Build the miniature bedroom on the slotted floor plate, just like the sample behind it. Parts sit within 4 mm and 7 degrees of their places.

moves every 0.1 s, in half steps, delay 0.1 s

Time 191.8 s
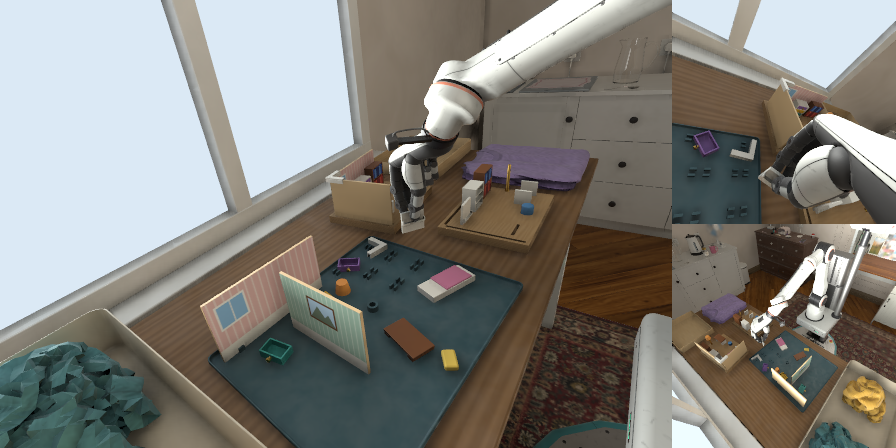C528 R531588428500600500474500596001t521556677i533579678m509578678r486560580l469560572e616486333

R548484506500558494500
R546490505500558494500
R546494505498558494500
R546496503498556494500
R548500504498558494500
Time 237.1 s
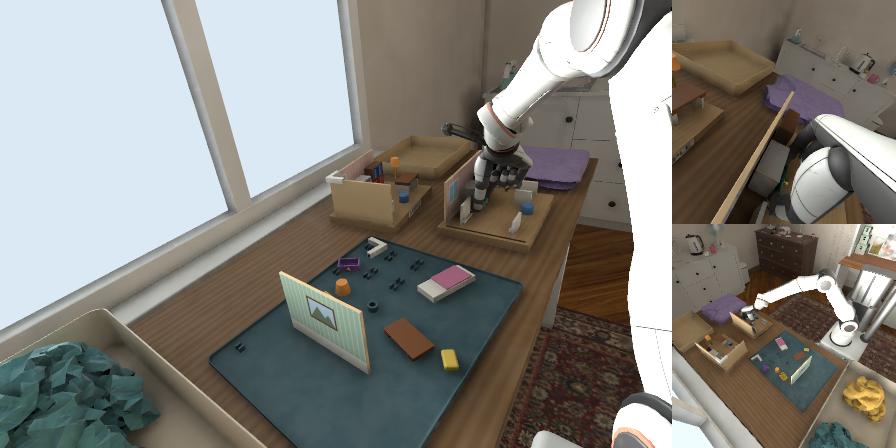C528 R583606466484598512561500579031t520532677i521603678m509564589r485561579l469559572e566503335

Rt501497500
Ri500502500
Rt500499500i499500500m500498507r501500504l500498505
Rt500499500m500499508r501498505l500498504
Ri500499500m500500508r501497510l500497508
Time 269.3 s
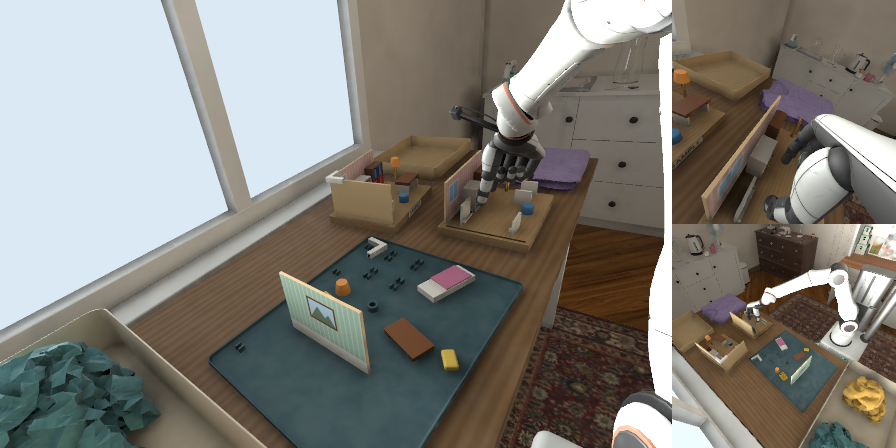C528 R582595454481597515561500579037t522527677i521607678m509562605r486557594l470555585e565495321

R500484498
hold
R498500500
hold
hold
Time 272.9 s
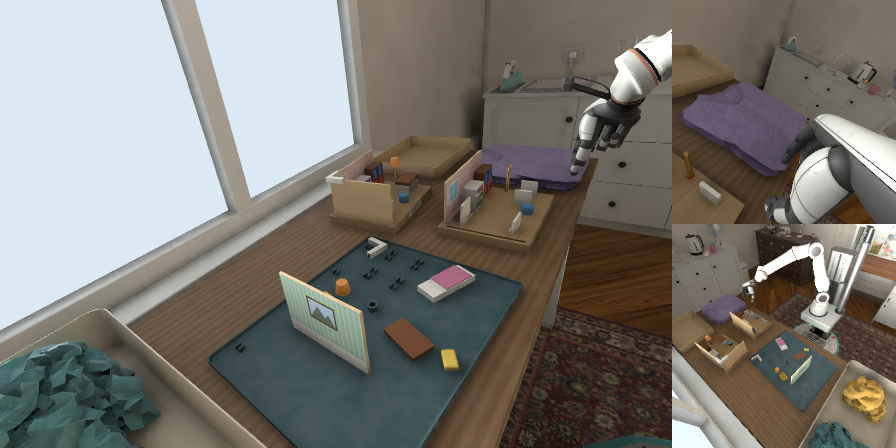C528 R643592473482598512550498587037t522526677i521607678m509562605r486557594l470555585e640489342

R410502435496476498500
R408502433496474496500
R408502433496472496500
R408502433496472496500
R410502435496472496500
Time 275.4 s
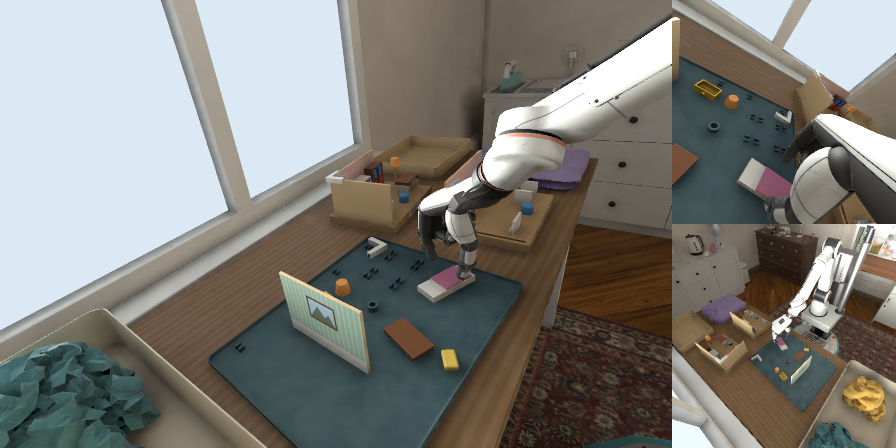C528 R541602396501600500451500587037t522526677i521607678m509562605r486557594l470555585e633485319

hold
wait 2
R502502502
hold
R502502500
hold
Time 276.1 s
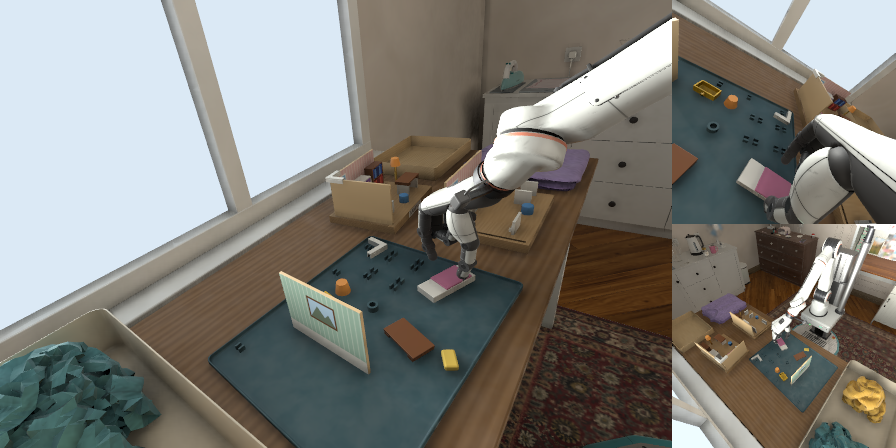C528 R541602396500600500451500587037t522526677i521607678m509562605r486557594l470555585e633485319

hold
R500516498
R500532498502502502500
R500540498
R502538498
R502530500
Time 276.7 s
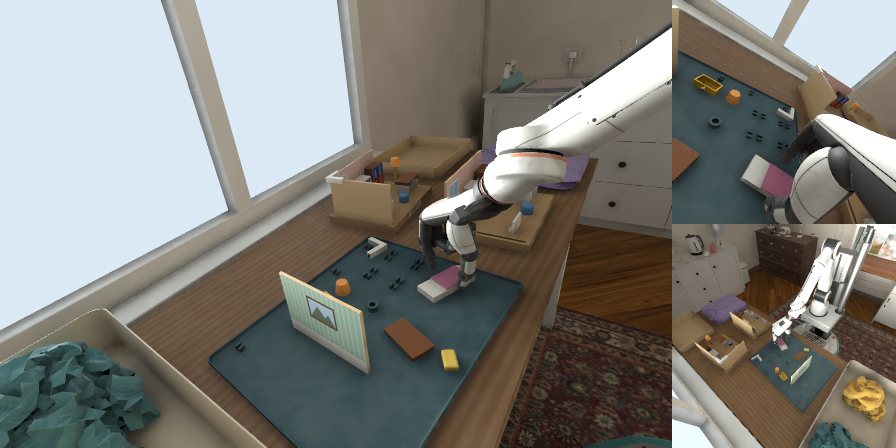C528 R541608396499600500452499588037t522526677i521607678m509562605r486557594l470555585e631486321

R502524500
R500514500
hold
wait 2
Rt500506500i500494500
hold
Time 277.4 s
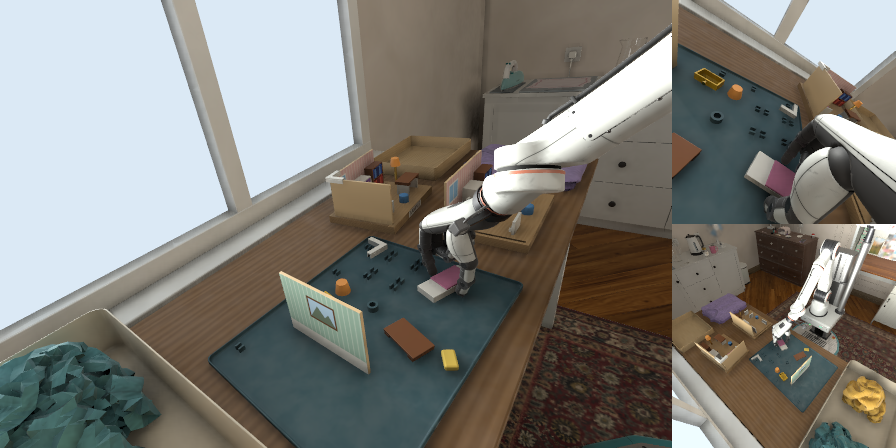C528 R541612396499600500452499588037t522526677i521607678m509562605r486557594l470555585e628486322

Rt500506500i500494500
Rt500505500i500494500
Rt500504500i500494500
Rt500502499i500497499
Rt500509498i501491498m500500498r500500497l500500498
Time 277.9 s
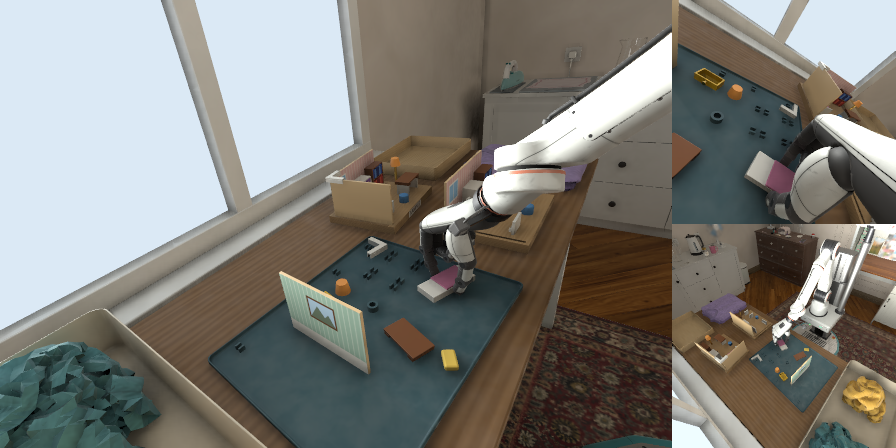C528 R541612396499600500452499588027t522533677i521599679m509562605r486557594l470555585e628486322

Rt501516496i502485496m500499495r500500496l501500496
Rt501518496i502483496r500500496
Ri502483496m500500495r500500496l501501496
Rm500500496r500500496l501501496
Ri502483496m500500496r500501496
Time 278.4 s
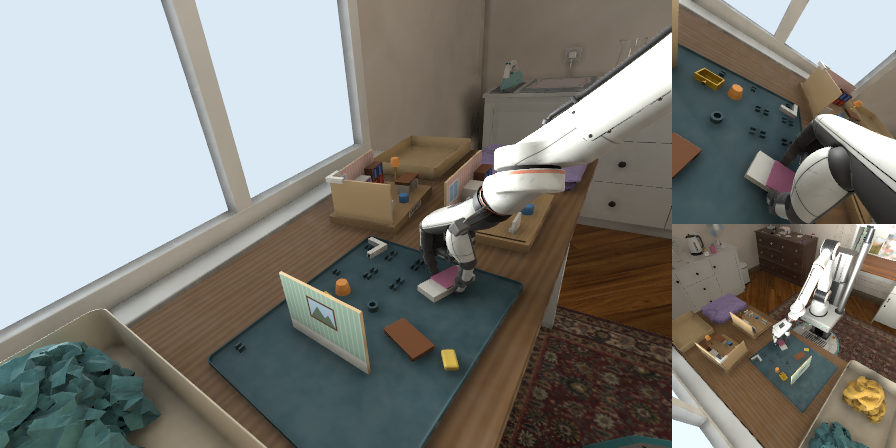C528 R541612396499600500452499588024t521534676i522598678m509562599r486557589l470556580e628486322

Rm500500496r500501496l500501497
R504492502500502500500m500500496r500501496l500501497
R508472506500504500500m500500496r500501496l500501497
R517454517500512500500m500501496l500501497
R529444531500524500500r499502498
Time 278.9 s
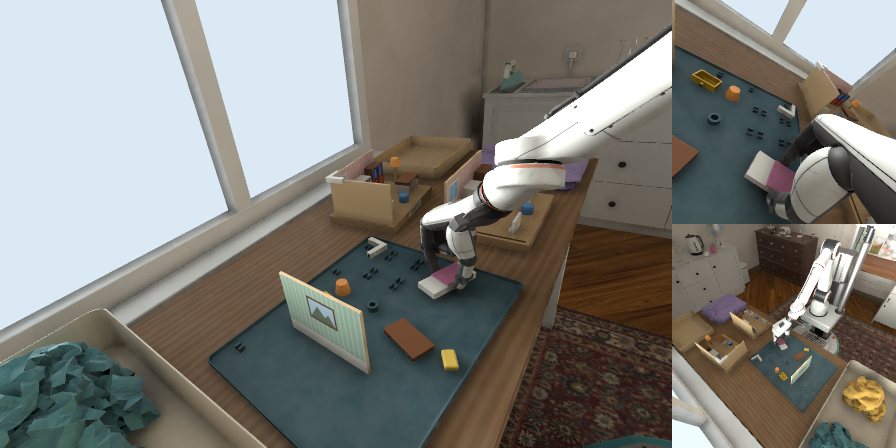C528 R541609397499600500453499589024t521534676i522598678m510562593r486558582l470558575e630486321

R535442539500534500500m500502498r499502498l500501498
R537446541500536498500
R539450543500538498500r500502499
R539460543500538498500
R541472545500538498500
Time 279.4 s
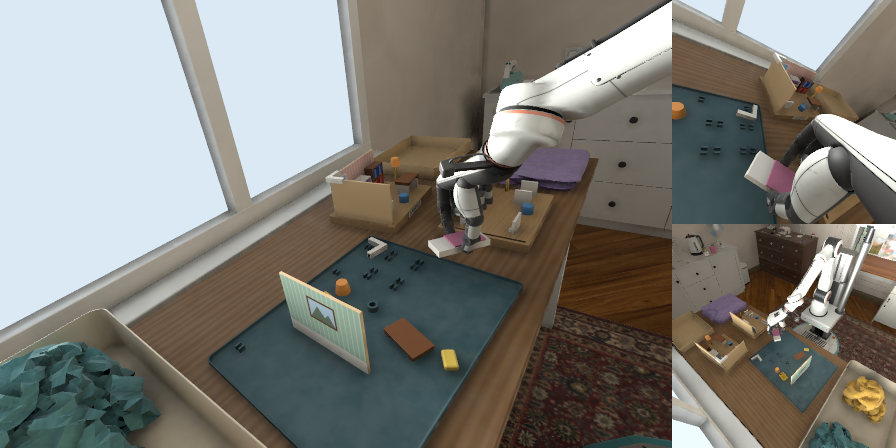C528 R550594407499600500482500598026t521534676i522598678m509564589r486560580l469559572e635485318

R542484547500538498500
R544494549500538498500
R544498551500538498500
R544502551500538498500
R546504554502538496500
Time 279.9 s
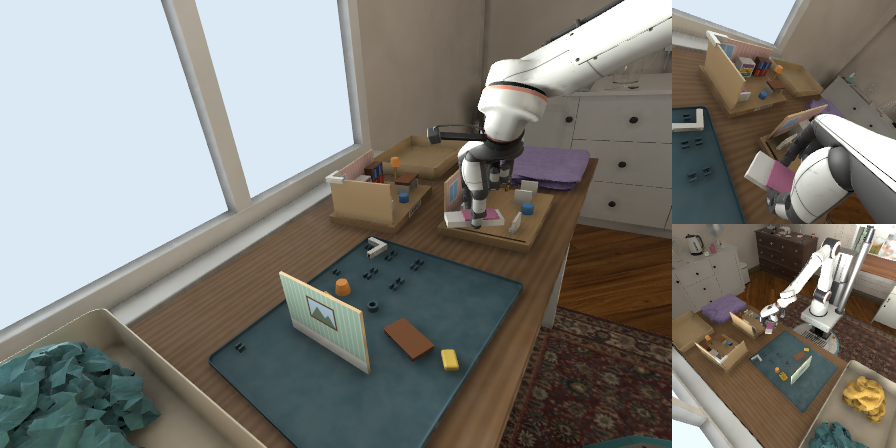C528 R562589420498600499517501598026t521534676i522598678m509564589r486561580l469559572e631486322

R550504556502538496500
R550506558502538498500
R554510560500538498500
R556514562500534498500
R544524551502526498500
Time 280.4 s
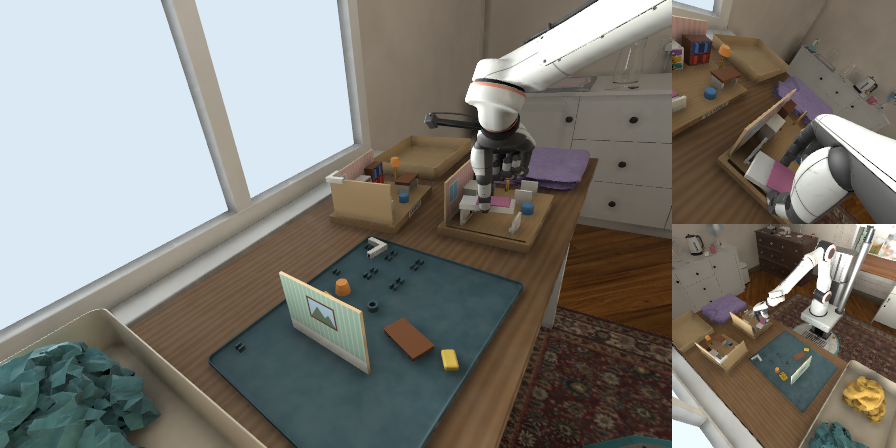C528 R575590435499600499551501586026t521534676i522598678m509564589r486561580l469559572e625488332

R523538527502514498500
R508536506
hold
R500504498
hold
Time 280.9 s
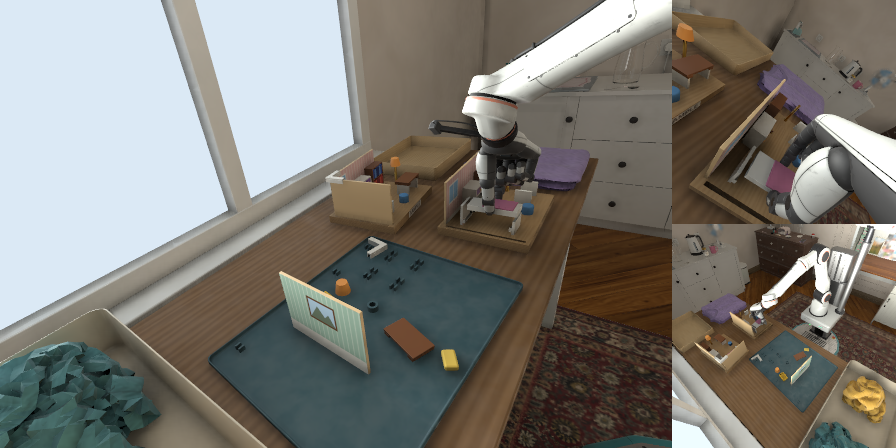C528 R581597442500600499561501579026t521534676i522598678m509564589r486561580l469559572e621490338

hold
R498504502502500498500
R494504504504500498500
R492506504504500498500
R492510504t502517496
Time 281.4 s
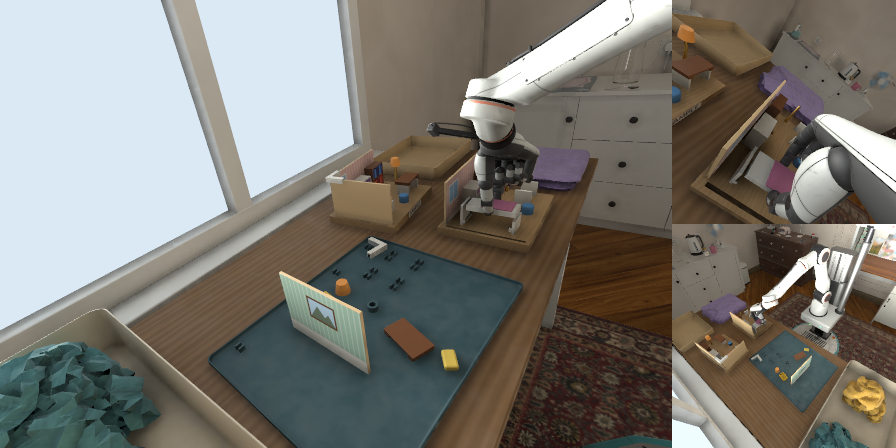C528 R580597443501600501561499579026t521534676i522598678m509564589r486561580l469559572e620490339

R494516502
R500518500
R502518498
R504518498
R502516498
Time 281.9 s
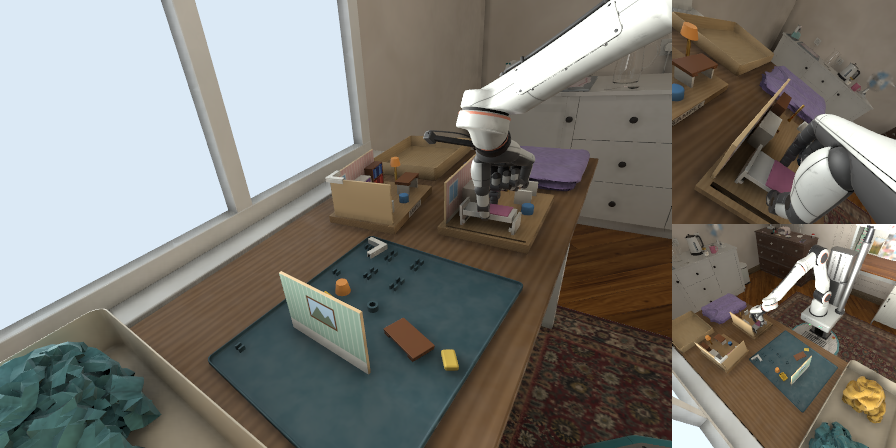C528 R579601444501600502561498579025t522535676i522598678m509564589r486561580l469559572e619491341

R502514498502502500500
R502512498
R502508500500500500500
R500504500
hold
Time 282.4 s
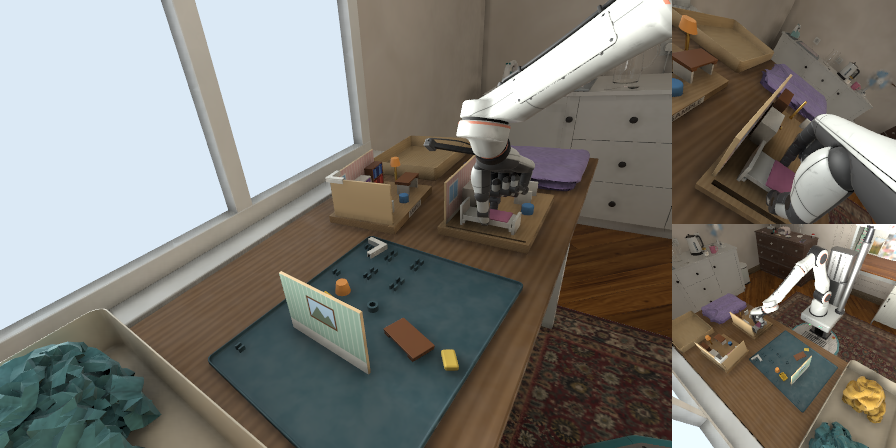C528 R579604444501600503562497579025t522535676i522598678m509564589r486561580l469559572e618492342

R502502498
hold
hold
hold
hold
R502500498
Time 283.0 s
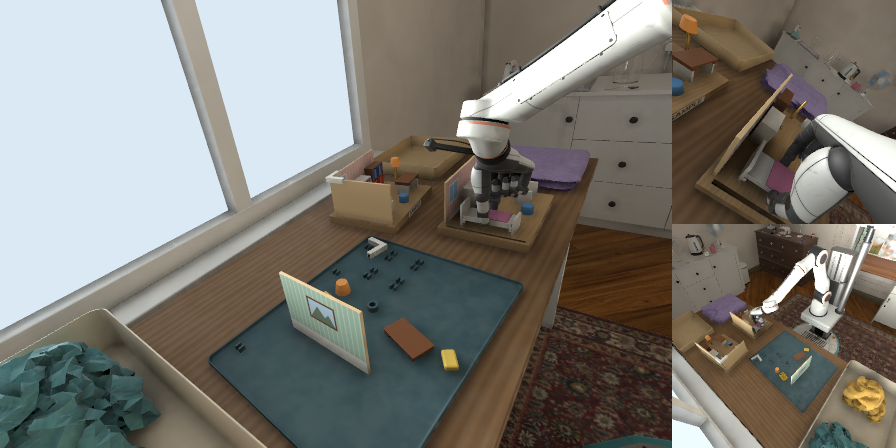C528 R579604443501600502562497579025t522535676i522598678m509564589r486561580l469559572e618492342

hold
hold
hold
R500502498
R500504498
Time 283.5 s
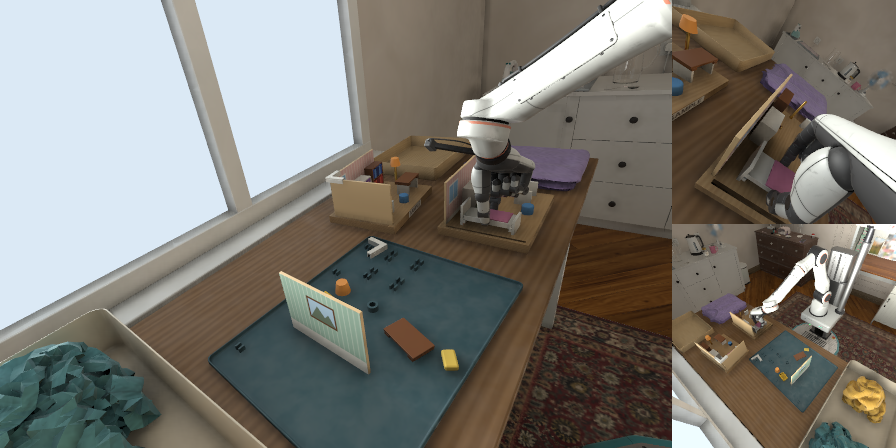C528 R579604443501600502562497579025t522535676i522598678m509564589r486561580l469559572e618492342

hold
R502504500
hold
hold
Rt501513498i501487497
Rt500504499i500496499
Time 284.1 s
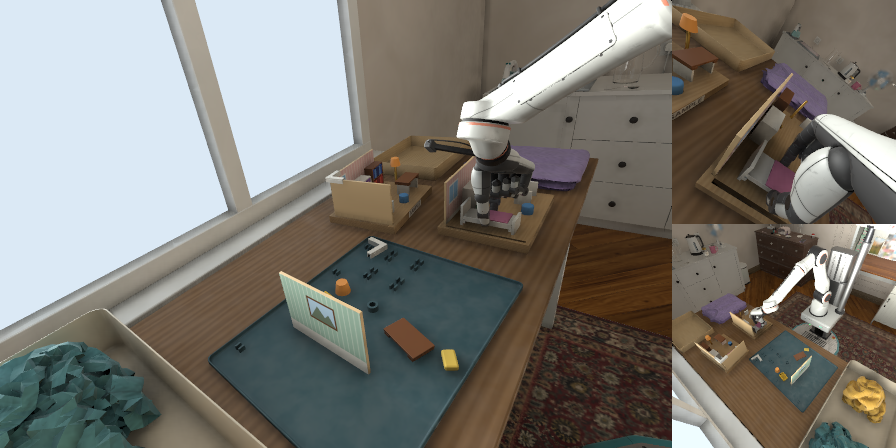C528 R579605443501600502562497579026t522534676i521598678m509564589r486561580l469559572e618492342

Rt500499500i500501500
Rt500499500
Rt500499500i500502500
Rt500498500i500502500
Rt500497500i500502500
Rt500498500
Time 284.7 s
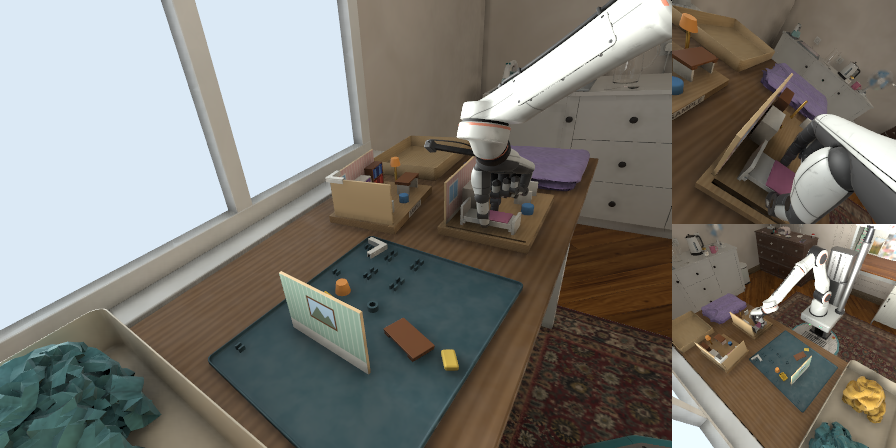C528 R579605443501600502562497579031t522531676i521602678m509564589r486561580l469559572e618492342

Ri500501500m500498507r500497504l501498505
Ri500501500m500499508r500497509l500498504
R500498498t500499500m499500508r500497509l501498508
R500488498m499500508r500499503l500499504
R502478500m500499507r500500503
R502474500m500499505r500500503l500500502
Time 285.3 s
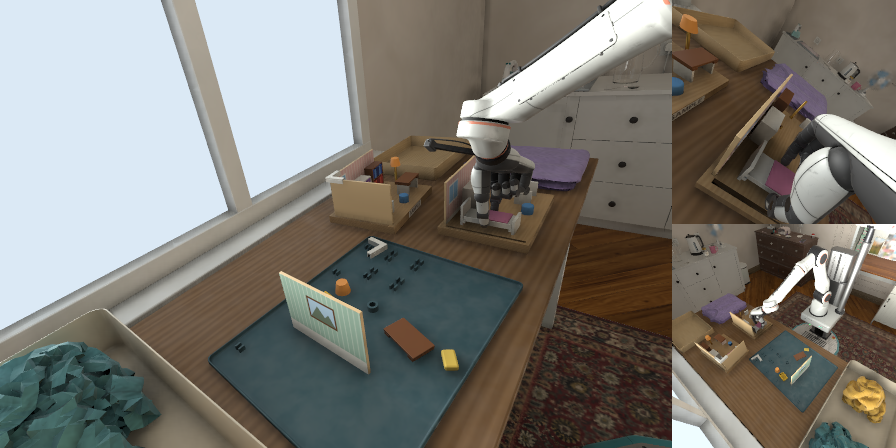C528 R579604443501600502562497579032t522530676i521603678m509563600r486557589l469556580e618492342

R502476498
R500488498m500500502r500500503l501500502
Rl501500502
Rl501500502
R502500498l500500502
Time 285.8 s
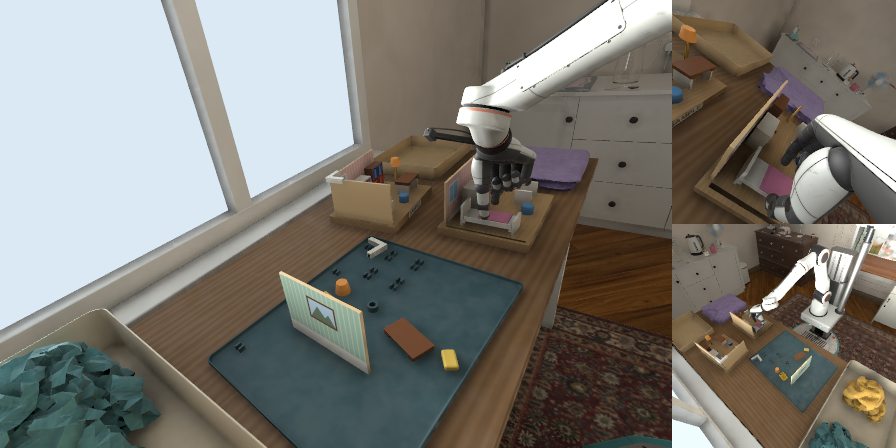C528 R579599443501600502562497579032t522529676i521604678m509561605r486557593l470556582e619491340

R500498498t500502500i500497500l500499502
R488484498500494500500t500508500i500492500
R472468495500488500500t500511500i500488500
R454448491500480500500t499510500i500488500
R442438488500472500500t500509500i500494500
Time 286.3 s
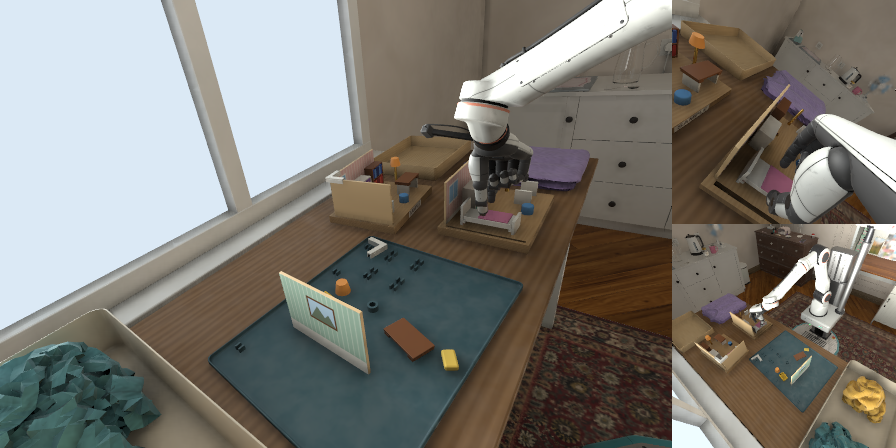C528 R576595443501600502558497581021t522537676i522596678m509561605r486557593l470555585e620490338

R436432488500466500500t500502500i500495500
R438436488498464502500t500502500
R434446486498464502500i500497499l501500499
R430458486500464502500t500507499i501492498m500500497r500500498l501501498
R426474486500462502500t500499500i500499500m499500500r500500501l500501500
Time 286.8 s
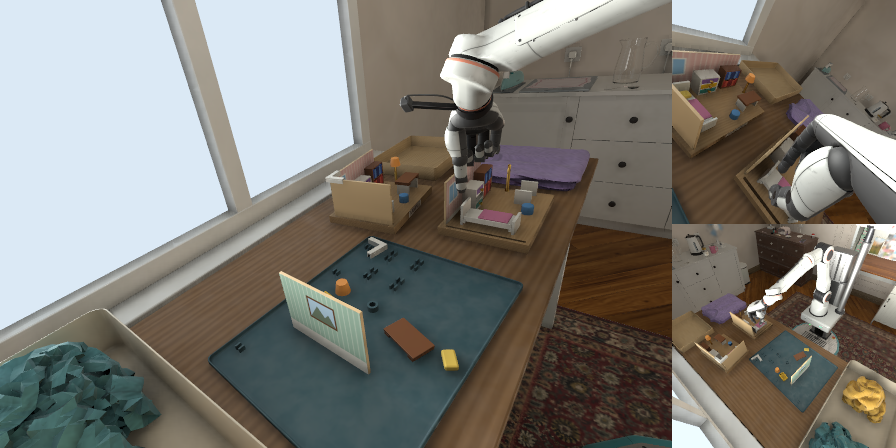C528 R559578439501600502530498595009t521544676i522587678m509562606r486557593l470555585e622489333

R426488488498462502500t500504499i500496499m500500499r500500499l500500499
R424498488498464502500t500499501i499504501m500500502r500500501l500500501
R422504487500464502500m500500501
R422512485500462504500t500498501
R426522488498462504500
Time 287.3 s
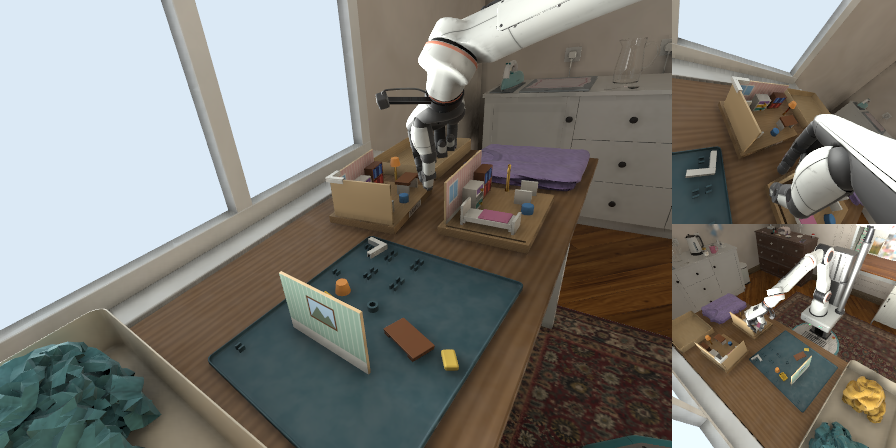C528 R538574435502600502495498600006t521546677i522586678m509562606r486557593l470556584e618490334

R430538488498462504500i500501500
R434554490500464504500
R438566490500464504500
R444572490498464504500
R446578490498466502500
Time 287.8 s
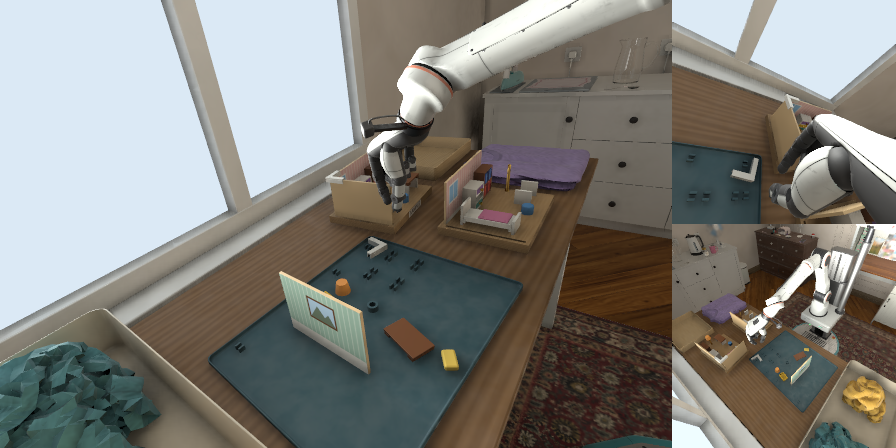C528 R518585432501600501461500592008t521545677i522587678m509562606r486557594l470556585e611493339

R448576492500470504500
R458560495500478504500
R470544495500486504500
R486524498
hold
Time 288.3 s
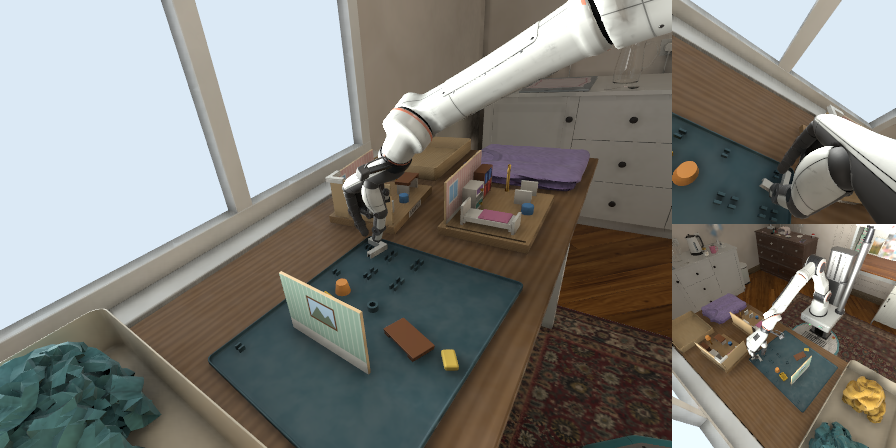C528 R505601430501600500439501579008t521545677i522587678m509562606r486557594l470556585e602499345

hold
hold
R504518498504500504500
R504532496506500506500
R504540496506500506500
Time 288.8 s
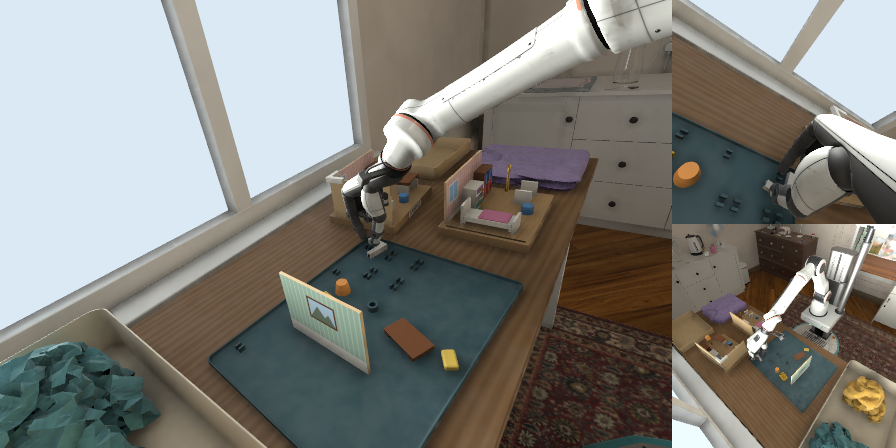C528 R505603430499600501439498579008t521545677i522587678m509562606r486557594l470556585e602499346

R502540498506500504500
R502536498
R500524498
R502512498
hold
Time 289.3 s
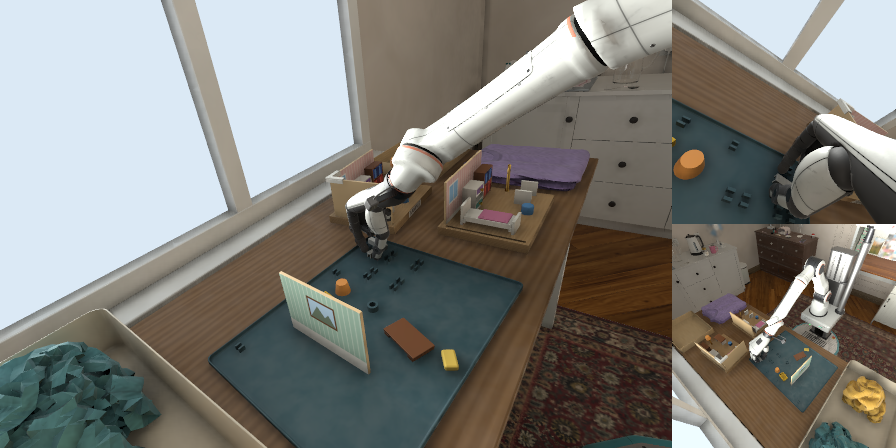C528 R505612430496600505439494579008t521545677i522587678m509562606r486557594l470556585e601500347

hold
R502506498
R502502498
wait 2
Rt500505500i500496500
hold
R502502500t500506500i500495500
Rt500506500i500495500
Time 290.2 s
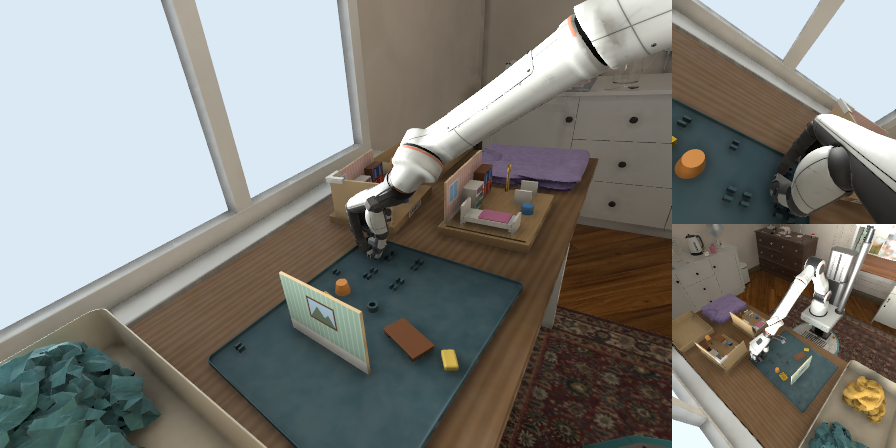C528 R505612429496600505439494579003t521548677i522584678m509562606r486557594l470556585e601500346

Rt500507499i500495500
Rt500505498i500497499m500500499
Rt501509497i501492497m500500496r500500497l500500497
Rt501513495i502488495m500499495r500500496l501500496
Rm500500495r500500496l501501496
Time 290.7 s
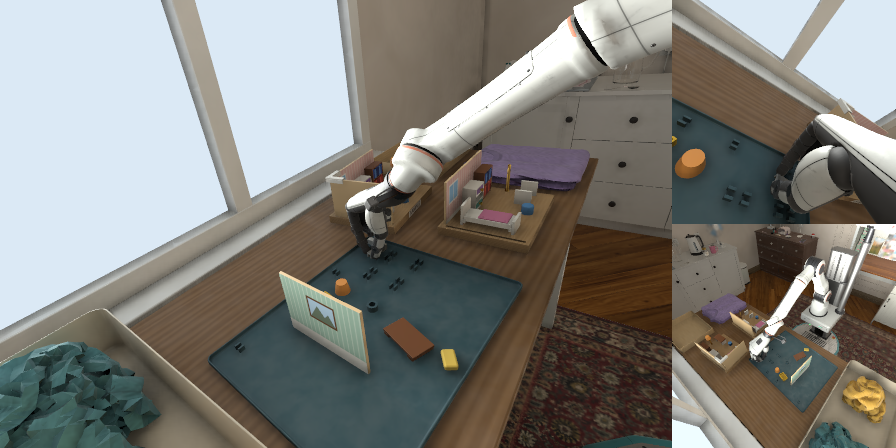C528 R505612429496600505439494579000t521551677i523581678m509562604r486557593l470556584e601500347

Rt501514496i502488496m500500495r500500496l501501496
Rm500500496r500500496
Rm500500496r500501496l500501497
Rm500500496r499501496l500501497
R504494496i502487496m500500496r499501496l500501497
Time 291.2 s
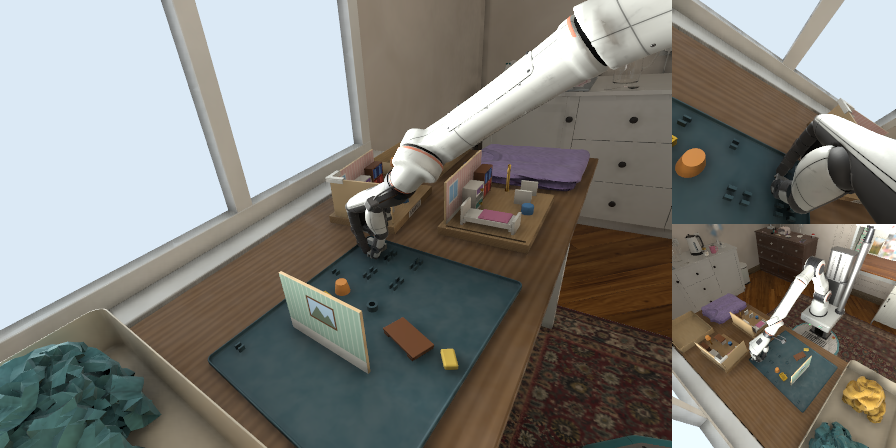C528 R505612429496600505439494579000t521552677i523581678m509562597r486557586l470557578e601500347

R508478492m500500496r500501496l500501497
R519466481500494502500t502513496m500500496r500501497l500501497
R535462461500486500500
R550468446500480500500m500502498r499502499
R552474440500478500500
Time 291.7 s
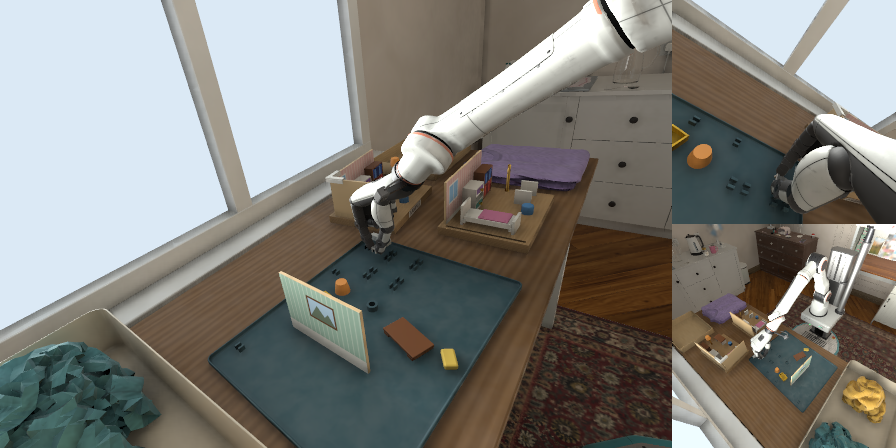C528 R509606425496600505435494576000t521552677i523581678m509562591r486559581l469559573e607496342

R556482440498476500500
R554492442498476498500m500500499r500502499
R552498442498474498500
R552506442498474500500
R556514442496474500500
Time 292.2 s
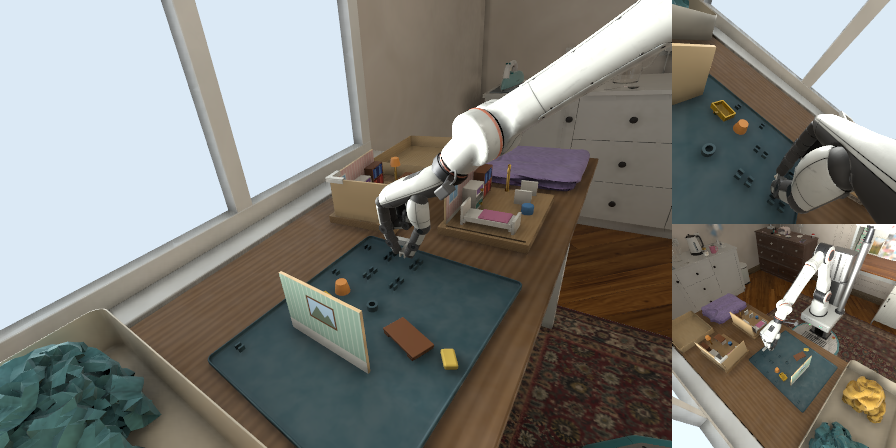C528 R523601409495600505420493559000t521552677i523581678m509564589r486561580l469559572e622488331

R556520440496476498500
R552528444498478500500
R546534449498482500500
R537530459496486498500
R527522473498490498500
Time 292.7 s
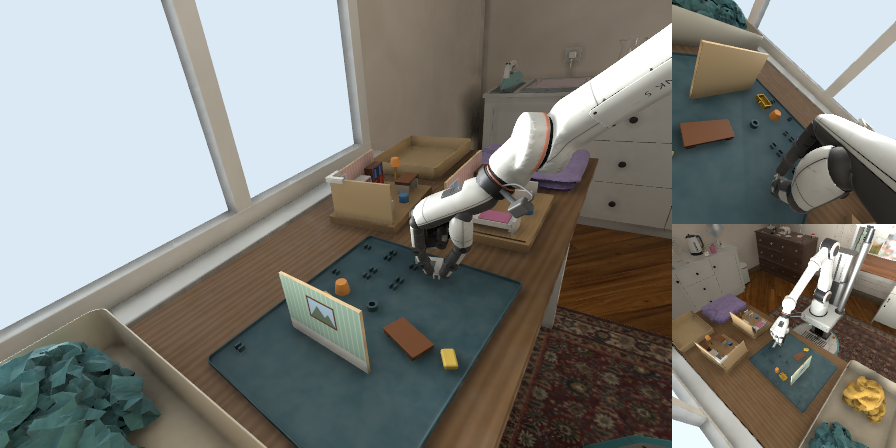C528 R537606393494600504409493541000t521552677i523581678m509564589r486561580l469559572e631486323

R514514486
hold
R502506502498500500500
hold
hold
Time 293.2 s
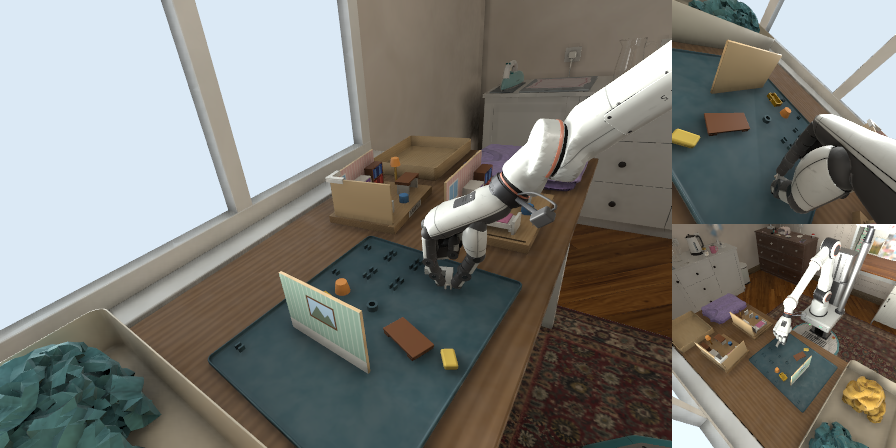C528 R540609390495600503407494537000t521552677i523581678m509564589r486561580l469559572e633486321

R500502498
hold
R500506500
R498510504
R498514504500498502500
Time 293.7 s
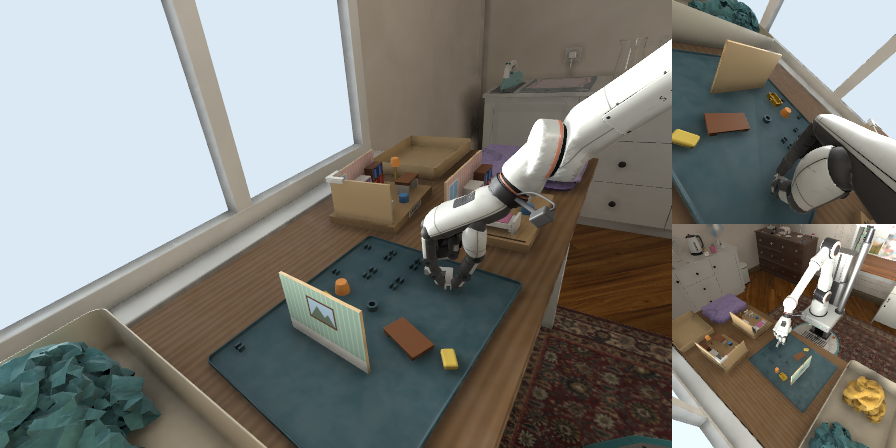C528 R540609390495600502407494537000t521552677i523581678m509564589r486561580l469559572e632486322

R500518500
R502518498
R502516500
R502510500
R502508500
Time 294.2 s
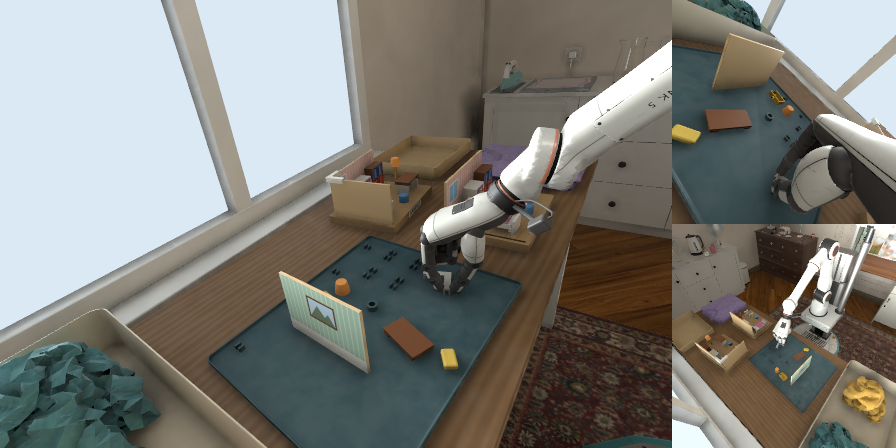C528 R540612390494600502407494536000t521552677i523581678m509564589r486561580l469559572e630486324

hold
hold
R500506500t501508498i501491497
R500504500t500502499i500498499
Rt500499500i500501500
